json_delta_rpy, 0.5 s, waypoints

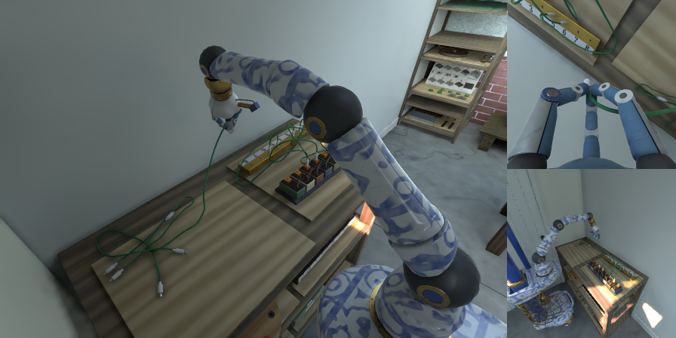R 696 -74 1103, 27 -30 -91, 5 95 -30, 1, tips 0 -12 145, 6 3 146, -6 3 147. Base. Camera 106 406 1537, 55 -55 -63, -72 -69 -3

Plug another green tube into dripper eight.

{"arm": {"position": {"x": -59.9, "y": -125.6, "z": 8.2}, "rotation": {"roll": 12.0, "pitch": 3.0, "yaw": -10.0}, "grip": 0.00, "thumb": {"thumb_x": 0.0, "thumb_y": 7.8, "thumb_z": -3.9}, "index": {"index_x": -13.3, "index_y": -7.3, "index_z": -8.7}, "middle": {"middle_x": 13.9, "middle_y": -8.6, "middle_z": -9.5}}, "base": {"forward": 0.0, "left": 0.2, "turn_left": 0.0}}
